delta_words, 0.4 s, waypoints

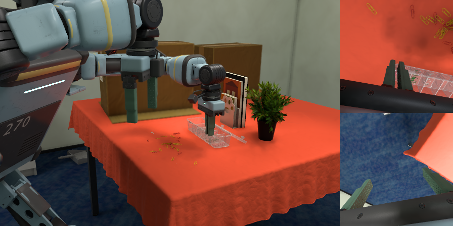R -60 196 700, 0 100 0, 29 0 96, 110. L 143 396 1116, -1 100 -1, -39 1 92, 7. Camera 469, 0 28 96, 100 0 0

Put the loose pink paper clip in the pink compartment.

R right 0 L right 35 down 7 away 44 cw 1 close 1
